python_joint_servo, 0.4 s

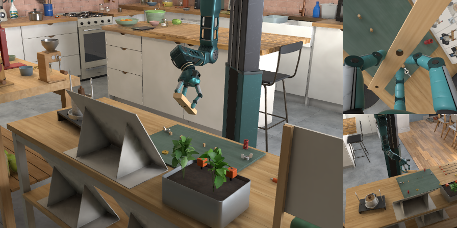R joints -40 -6 113 47 -88 68, 297 312 162, 32 46 -83, 82 -57 1, 33, tips 0 -37 153, 17 10 148, -16 9 148. Torso joints 840. Base. Camera 778 1880 713, -24 -91 -34, -97 26 0
arm.servo_j([-0.692, -0.100, 1.964, 0.820, -1.528, 1.183])
arm.gripper.move(0.033)
arm.move_thumb(0.000, -0.037, 0.153)
arm.move_index(0.017, 0.010, 0.148)
arm.move_middle(-0.016, 0.009, 0.148)
torso.move(0.840)
base.move(0.000, 0.000, 0.000)

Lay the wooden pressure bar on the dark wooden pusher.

arm.servo_j([-0.610, -0.098, 2.106, 0.848, -1.484, 1.477])
arm.gripper.move(0.019)
arm.move_thumb(0.000, -0.006, 0.141)
arm.move_index(0.006, -0.005, 0.139)
arm.move_middle(-0.007, -0.004, 0.141)
